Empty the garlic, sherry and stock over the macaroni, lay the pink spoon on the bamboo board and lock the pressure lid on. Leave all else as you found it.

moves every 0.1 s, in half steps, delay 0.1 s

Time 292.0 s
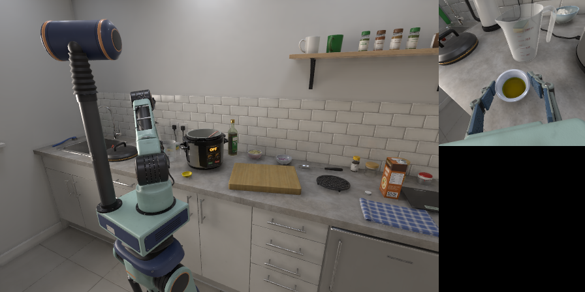C519 R397643603481558579597500524082e415530499

R500446500
R500458502
R500476502
hold
hold
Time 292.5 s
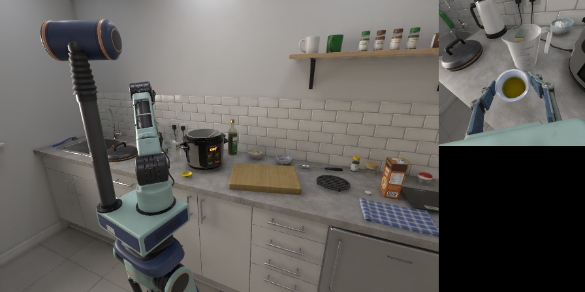C519 R397634603481558579597500524082e417524495

hold
R502478499
R505454497
R507430496
R512418493500502500500
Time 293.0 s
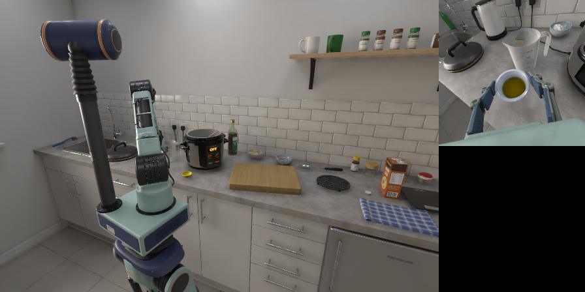C519 R398625603481558580597500524082e420519490

R521414491500504500500
R526414488500504500500
R533420483500504500500
R542422480500506500500
R549426477502508500500
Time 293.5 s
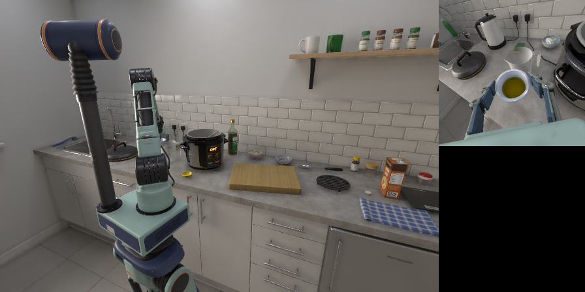C519 R406603599484558580598500519082e427507475

R553430476502508500500
R558438475500508500500
R563442477500510500500
R571448480500512500500
R575452488500514500500
